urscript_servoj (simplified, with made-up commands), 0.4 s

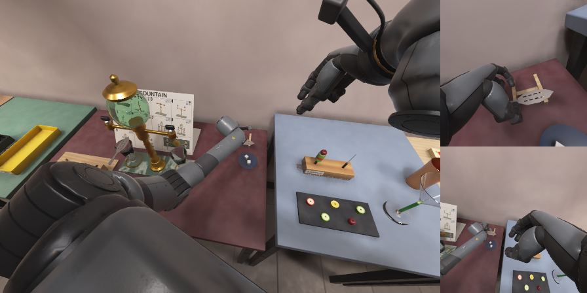R joints 85 55 -51 135 73 -87 99, 445 50 523, -4 31 -95, 100 9 -1, 24, tips 17 26 124, 25 67 125, 6 67 125, -13 41 67. L joints 24 13 -8 61 -2 -47 55, 687 290 47, 14 -23 -96, -83 -56 1, 22, tips 17 -20 108, 26 -73 109, 6 -44 75, -13 -40 66. Torso joints 706. Camera 115 40 735, 53 33 -78, 53 -85 0
right: servoj([1.4803, 0.9574, -0.8854, 2.3510, 1.2710, -1.5262, 1.7239])
right: rq_move(190)
right: set_thumb([0.017, 0.026, 0.124])
right: set_index([0.025, 0.067, 0.125])
right: set_middle([0.006, 0.067, 0.125])
right: set_ring([-0.013, 0.041, 0.067])
left: servoj([0.4159, 0.2192, -0.1473, 1.0691, -0.0368, -0.8271, 0.9663])
left: rq_move(196)
left: set_thumb([0.017, -0.020, 0.108])
left: set_index([0.026, -0.073, 0.109])
left: set_middle([0.006, -0.044, 0.075])
left: set_ring([-0.013, -0.040, 0.066])
set_torso([0.706])

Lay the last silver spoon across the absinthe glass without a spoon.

right: servoj([1.4790, 0.9570, -0.8876, 2.3521, 1.2681, -1.5255, 1.7250])
right: rq_move(191)
right: set_index([0.025, 0.067, 0.124])
right: set_middle([0.006, 0.068, 0.125])
right: set_ring([-0.013, 0.041, 0.066])
left: servoj([0.4632, 0.2204, -0.2292, 0.9259, -0.0533, -0.7333, 1.0670])
left: set_thumb([0.017, -0.020, 0.107])
left: set_middle([0.006, -0.044, 0.074])
set_torso([0.707])
